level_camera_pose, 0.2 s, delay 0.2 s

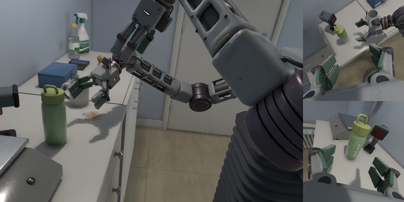R -190 364 755, -49 43 -75, -84 0 55, 100. L -42 162 647, -44 88 17, 34 -1 94, 92. Camera 481, 4 42 91, 99 -10 0
R452591439451543425416500555100 L489540412456588517534499594092

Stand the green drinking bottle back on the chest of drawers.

done
